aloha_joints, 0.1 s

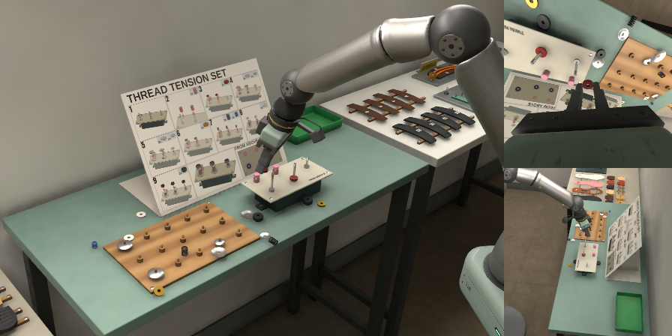R joints 20 31 -21 98 21 37 -20, 530 -344 979, 26 -16 -95, 52 86 0, 20. Torso joints 516. Base. Camera 745 866 1685, -13 -85 -50, -99 13 4
[0.353, 0.542, -0.360, 1.702, 0.360, 0.642, -0.351, 0.18, 0.516, 0.000, 0.000, 0.000]

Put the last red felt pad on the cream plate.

[0.339, 0.521, -0.406, 1.739, 0.348, 0.638, -0.279, 0.14, 0.516, 0.000, 0.000, 0.000]
